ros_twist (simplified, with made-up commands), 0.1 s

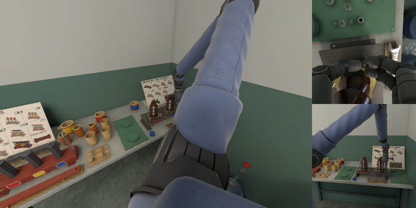R 222 -926 77, 0 0 -100, -70 72 0, 6, tips 0 -17 159, 15 12 160, -15 12 161. Base. Head -68 32. Camera 85 -92 641, 32 -78 -53, -93 -38 0

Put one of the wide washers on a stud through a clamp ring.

twist: {linear: {x: 0.000, y: 0.000, z: 0.000}, angular: {x: 0.00, y: 0.00, z: 0.00}}
gripper: {position: 0.008}
thumb: {thumb_x: 0.000, thumb_y: -0.041, thumb_z: 0.007}
index: {index_x: 0.000, index_y: 0.049, index_z: 0.002}
middle: {middle_x: 0.000, middle_y: 0.050, middle_z: 0.004}
cmd_vel: {linear: {x: 0.000, y: 0.000}, angular: {z: 0.00}}
head: {pan: 0.00, tilt: 0.00}
